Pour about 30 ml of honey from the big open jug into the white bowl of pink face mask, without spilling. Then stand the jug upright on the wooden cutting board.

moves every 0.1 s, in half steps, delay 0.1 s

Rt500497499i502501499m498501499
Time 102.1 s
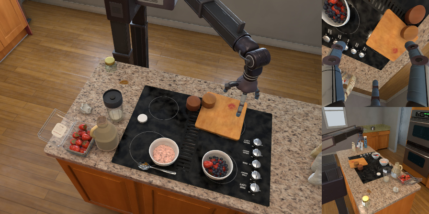C552 R598722433500600500529500596142t500418647i571541647m429541647e588660456

Rt500484491i514508491m493504496
Rt500473482i518511488m493504496
Rt500475482i517510488
R500500500t500484487
hold
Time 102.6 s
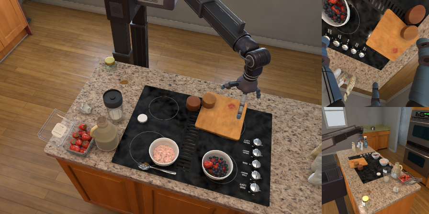C552 R598722433500600500529500596142t500389627i589552634m423545643e588660456

hold
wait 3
R511500485493508490500
R523496464485520479500
R544488431472538458500
R556474403465556441500
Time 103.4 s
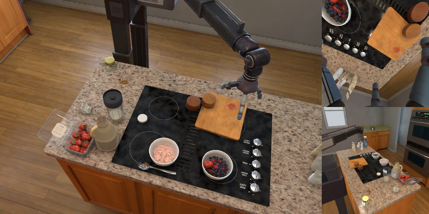C552 R600721430506600496534502594142t500388626i590552634m422545643e586660456

R562452381461570425500
R559428369461578415500
R542406366464582408500
R523388368468584405500
R499376375472582402500
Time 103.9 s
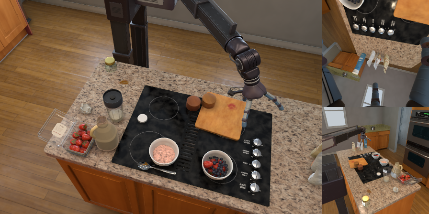C552 R612708403545577456577491563142t500388626i590552634m422545643e576660454

R478370383476580401500
R455366392479576402500
R434366402480572404500
R414370411482570402500
R398376423483566404500
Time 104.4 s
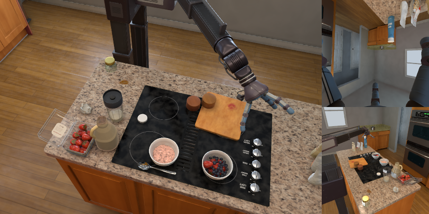C552 R604682381551535421578443525142t500388626i590552634m422545643e566660453

R383382434483564404500
R370390446482562407500
R358400457481560408500
R349410468480556411500
R343422480479554412500
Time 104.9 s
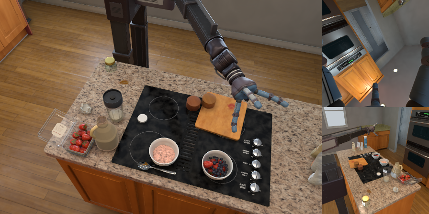C552 R578660369524500403536407509142t500388626i590552634m422545643e557660453

R337434489478554415500
R334446501477554416500
R331458511475554417500
R328470525474552420500
R328482535473552421500
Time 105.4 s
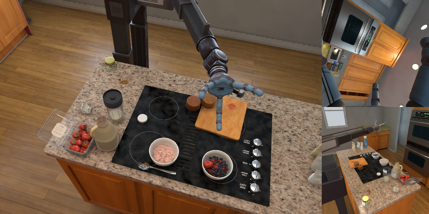C552 R548650369487483402489402518142t500388626i590552634m422545643e550660453

R332492547471552425500
R335504555469554426500
R340514565468556427500
R344524575467556430500
R353534586467558433500
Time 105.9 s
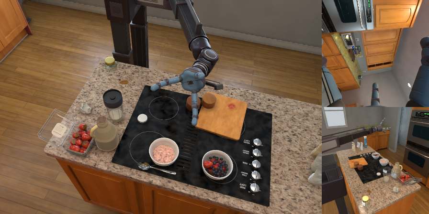C552 R514649379445482418454425547142t500388626i590552634m422545643e543660454

R358542594466560436500
R370550603464562440500
R378556612464564442500
R393562621463566445500
R406566626465568448500
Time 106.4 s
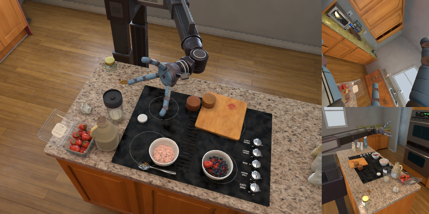C552 R486658399413497450455461580142t500388626i590552634m422545643e535660455

R424564621469564456500
R442558608473558463500
R462544584480546472500
R476532562487534482500
R487518537493520490500
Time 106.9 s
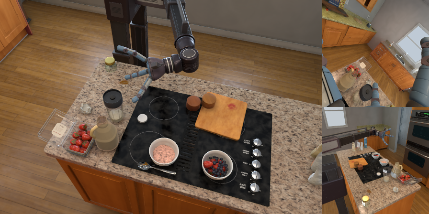C552 R472670422402516486484487598142t500388626i590552634m422545643e530660456

hold
hold
hold
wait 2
R500504500
R500510500
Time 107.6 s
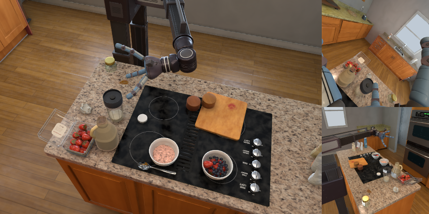C552 R471672425402519492490490599142t500388626i590552634m422545643e529660455

R500520500e500520497
R500528500e500528497
R500538500e500538497
R500548500e500548497
R502558499e500554497
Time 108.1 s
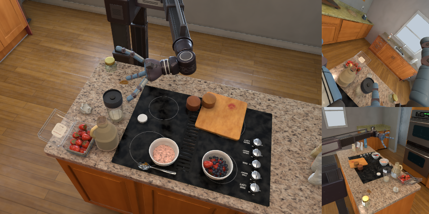C552 R471677425402519492490490599142t500388626i590552634m422545643e529666456

R502566499e499560498
R500574500e499562498
R500574500e499562498
R500572500e497562500
R500570500e499562498
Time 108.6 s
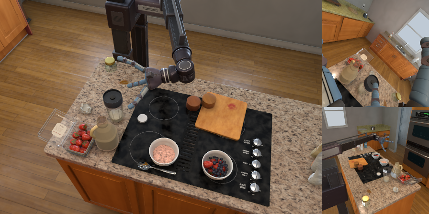C552 R471689425402520492489490599142t500388626i590552634m422545643e529678455

R500568500e499562498
R500566500e500562500
R500568500e499562498
R500568500e500562500
R500570500e500562500
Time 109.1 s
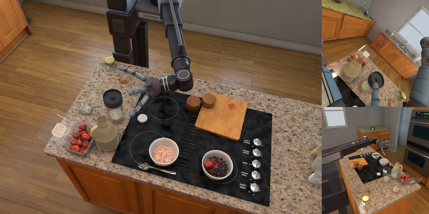C552 R471702425402521492489490599142t500388626i590552634m422545643e529691455

R500566500e500562500
R500566500e500562500
R500566500e500562500
R500568500e500562500
R500568500e500562500
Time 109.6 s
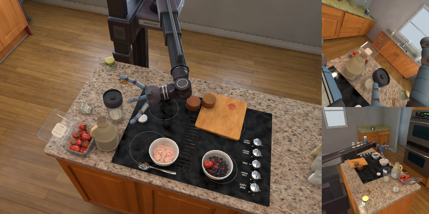C552 R471714425402521492489490599142t500388626i590552634m422545643e529703455

R500568500e500562500
R500568500e500562500
R501568502e500562500
R501568502e500562500
R501568502e500562500
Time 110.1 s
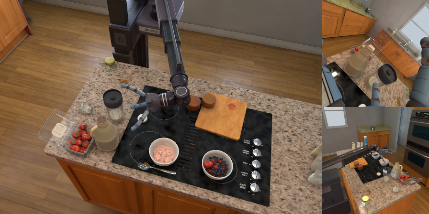C552 R471728425403521492489490599142t500388626i590552634m422545643e529716455

R500566500e499562498
R500568500e499562498
R500568500e499562498
R500568500e499562498
R500566500e499562498
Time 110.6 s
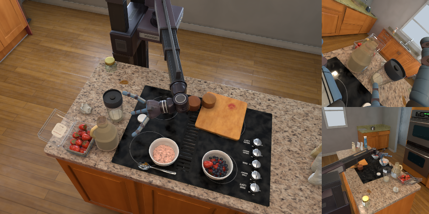C552 R471740425403521492489490599142t500388626i590552634m422545643e529728455

R500566500e499562498
R500566500e499562498
R500568500e499562498
R500566500e499562498
R500562500e502562499
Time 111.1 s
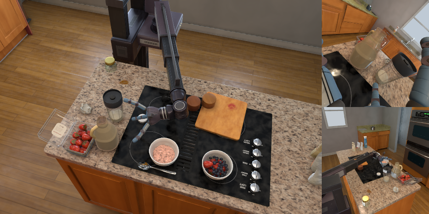C552 R471752425402521492489490599142t500388626i590552634m422545643e529741455

R500556500e502562499
R500546500e502552499
R500536500e502540499
R500524500e502524499
hold
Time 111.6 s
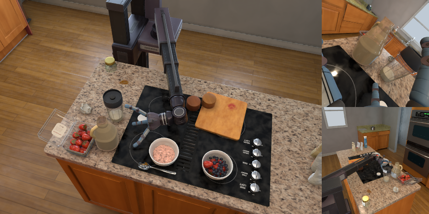C552 R471762425402519492490490599142t500388626i590552634m422545643e529751455

hold
hold
hold
R487504499502500499500
R469508498504502495500
R442516498507502493500
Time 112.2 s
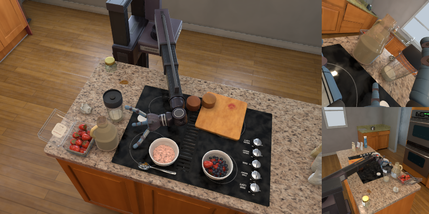C552 R470763425402520492490489599142t500388626i590552634m422545643e528751455

R423520496510502490500
R410524495512500489500
R403524496511500487500
R405524494511500487500
R410522495509500489500
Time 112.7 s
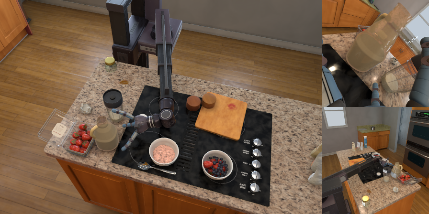C552 R453768424404527494489483598142t500388626i590552634m422545643e512751453

R420516496
R434512498505500494500
R450506499502500496500
R467504499
R480502500
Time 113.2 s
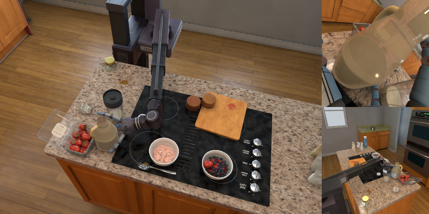C552 R440770424405531495489480597142t500388626i590552634m422545643e501751452

hold
R497500500
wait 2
Rt500509508i489493509m508495503
Rt500523517i482489512m516491507
Rt500521515i481489512m521488508
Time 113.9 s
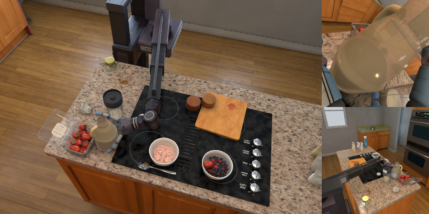C552 R439770424405531495489480597142t500392630i586550637m426543644e499751452

Rt500522514i480489510m521488506
Rt500521510i479488507m521488504
Rt500528511i479488506m521488502
Rt500530510i479487505m520487501
Rt500531509i481485504m520486501
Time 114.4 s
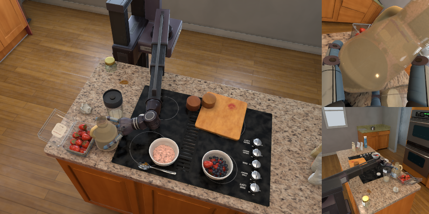C552 R439771423405532495488481597133t500417646i564540648m445535651e500751451

Rt500531508i482482504m519484501
Rt500531507i484481504m518483501
Rt500531506m517483501
Rt500531506i486483505m516482502
hold
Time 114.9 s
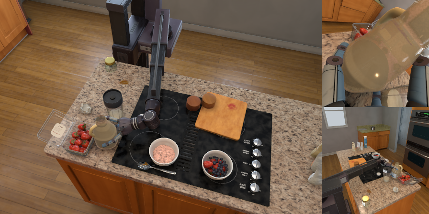C552 R439771424405532495489481598126t500426650i562540647m447537651e499751451

R503496500
hold
hold
hold
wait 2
R503492498502500503500
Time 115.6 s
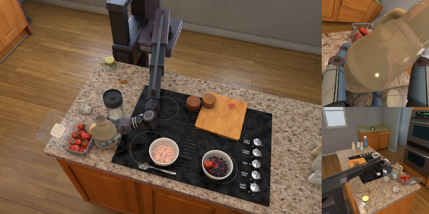C552 R438771424405532495489481598127t500428651i563543647m446539651e499751452

R506490498502500506500
R506486498
R506480498501500509500
R503476500501500512500
R501472502499500513500
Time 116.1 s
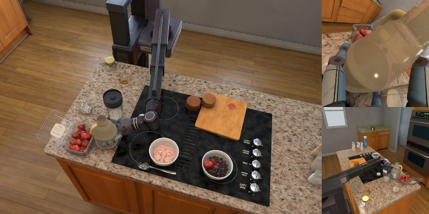C552 R439769423404529496489480597127t500428651i561543648m445538651e500751451

R500476503
R501480502
R501486502498500504500
hold
hold
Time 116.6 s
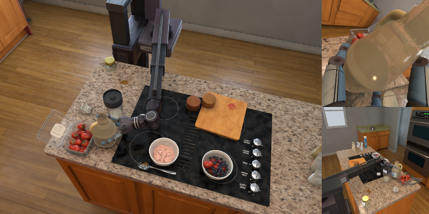C552 R439766424403525496490480597127t500428651i561543648m445538651e501751451

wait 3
R502496503
hold
R503498505
hold
R502498503
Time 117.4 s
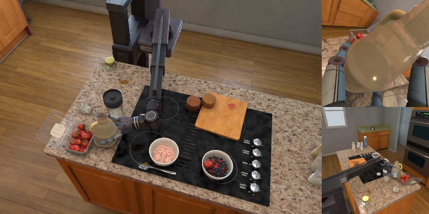C552 R439766424403525496490480597127t500428651i561543648m445538651e501751452

hold
hold
R501492502
R501480502e500486500
R501462502e501468502
R501442502e503452500
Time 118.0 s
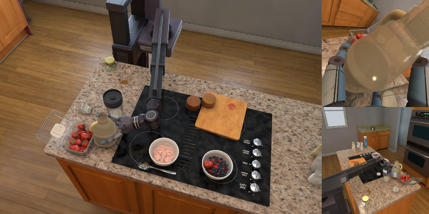C552 R439763424403524496490480597127t500428651i561543648m445538651e501749452

R501426502e503442500
R501420502e503438500
R501422502e503438500
R501430502e501438502
R502446503e501444502
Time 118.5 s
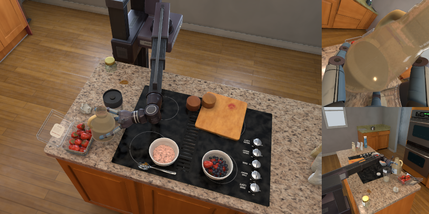C552 R439751424403523496491480597126t500428651i561543648m445537651e501737452

Re498464501
hold
hold
hold
R513496491493498500500
